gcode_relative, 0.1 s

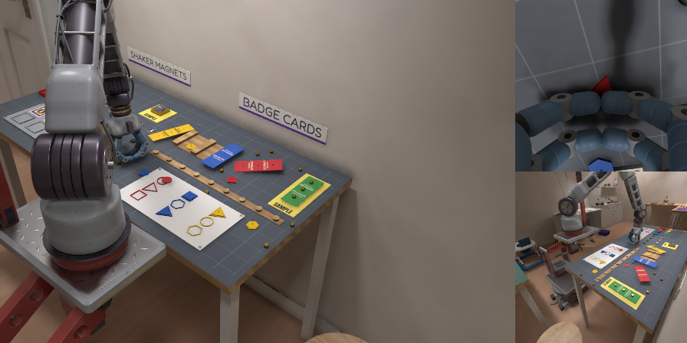R 645 324 805, -5 -19 -98, 97 -25 0, 0, tips 18 -8 130, 18 8 130, -18 7 130, -18 -7 131. Base. Camera -138 -694 1657, 67 46 -58, 59 -80 5

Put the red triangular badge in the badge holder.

G91 G1 X0.3 Y0.1 Z1.8
M100 (thumb) 0.0 -1.5 -1.9
M100 (index) 0.0 -4.5 -2.8
M100 (middle) 0.0 -0.9 -1.6
M100 (ring) 0.0 1.9 -2.5
